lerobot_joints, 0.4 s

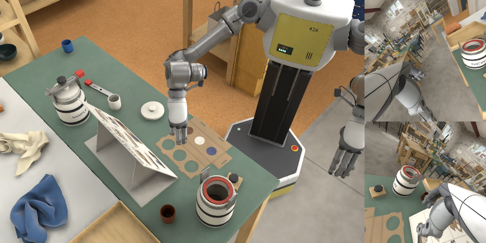R joints 41 43 -13 110 52 -92 16, 693 -281 1084, 1 0 -100, 91 41 1, 52, tips 13 17 134, 25 86 135, 7 84 135, -11 44 71. L joints 80 73 -63 126 66 -81 74, 644 237 1189, 0 0 -100, -100 -1 0, 104, tips 9 10 133, 25 -112 135, 7 -113 135, -11 -113 131. Torso joints 775. Base. Camera 1359 27 2046, -58 -26 -77, -41 91 0
{"right_j1.pos": 40.8, "right_j2.pos": 42.8, "right_j3.pos": -13.2, "right_j4.pos": 109.9, "right_j5.pos": 51.9, "right_j6.pos": -92.4, "right_j7.pos": 15.7, "right_grip.pos": 50, "right_thumb_x.pos": 13.1, "right_thumb_y.pos": 16.8, "right_thumb_z.pos": 133.8, "right_index_x.pos": 25.3, "right_index_y.pos": 86.1, "right_index_z.pos": 135.4, "right_middle_x.pos": 6.6, "right_middle_y.pos": 84.4, "right_middle_z.pos": 135.3, "right_ring_x.pos": -11.1, "right_ring_y.pos": 43.5, "right_ring_z.pos": 70.6, "left_j1.pos": 79.8, "left_j2.pos": 72.5, "left_j3.pos": -63.3, "left_j4.pos": 125.6, "left_j5.pos": 65.7, "left_j6.pos": -80.6, "left_j7.pos": 73.7, "left_grip.pos": 100, "left_thumb_x.pos": 8.8, "left_thumb_y.pos": 9.9, "left_thumb_z.pos": 133.1, "left_index_x.pos": 24.9, "left_index_y.pos": -112.5, "left_index_z.pos": 134.8, "left_middle_x.pos": 6.5, "left_middle_y.pos": -112.5, "left_middle_z.pos": 135.3, "left_ring_x.pos": -11.4, "left_ring_y.pos": -113.3, "left_ring_z.pos": 131.3, "t1.pos": 774.9, "forward.pos": 0.0, "left.pos": 0.0, "turn_left.pos": 0.0}

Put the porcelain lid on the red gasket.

{"right_j1.pos": 24.9, "right_j2.pos": 51.6, "right_j3.pos": -0.7, "right_j4.pos": 115.1, "right_j5.pos": 67.4, "right_j6.pos": -88.5, "right_j7.pos": -1.9, "right_grip.pos": 51, "right_thumb_x.pos": 13.1, "right_thumb_y.pos": 15.8, "right_thumb_z.pos": 133.8, "right_index_x.pos": 25.3, "right_index_y.pos": 85.1, "right_index_z.pos": 135.4, "right_middle_x.pos": 6.6, "right_middle_y.pos": 85.5, "right_middle_z.pos": 134.5, "right_ring_x.pos": -11.1, "right_ring_y.pos": 43.5, "right_ring_z.pos": 71.6, "left_j1.pos": 79.8, "left_j2.pos": 72.5, "left_j3.pos": -63.3, "left_j4.pos": 125.5, "left_j5.pos": 65.7, "left_j6.pos": -80.6, "left_j7.pos": 73.6, "left_grip.pos": 100, "left_thumb_x.pos": 8.8, "left_thumb_y.pos": 9.9, "left_thumb_z.pos": 133.1, "left_index_x.pos": 24.9, "left_index_y.pos": -112.5, "left_index_z.pos": 134.8, "left_middle_x.pos": 6.5, "left_middle_y.pos": -112.5, "left_middle_z.pos": 135.3, "left_ring_x.pos": -11.4, "left_ring_y.pos": -113.2, "left_ring_z.pos": 131.3, "t1.pos": 774.9, "forward.pos": -0.1, "left.pos": 0.0, "turn_left.pos": 0.0}
